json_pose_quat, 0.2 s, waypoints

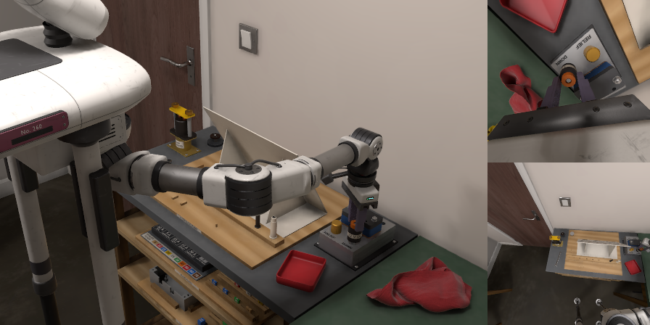R 709 -376 116, 0 0 -100, 51 86 0, 32. Base. Camera -409 -1055 1018, 63 60 -50, 69 -72 0
{"arm": {"position": [0.709, -0.376, 0.116], "rotation": [0.000, -0.266, -0.964, -0.002], "gripper": 0.032}, "base": [0.000, 0.000, 0.000]}

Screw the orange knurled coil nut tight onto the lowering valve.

{"arm": {"position": [0.708, -0.376, 0.115], "rotation": [0.000, -0.147, -0.989, -0.002], "gripper": 0.000}}
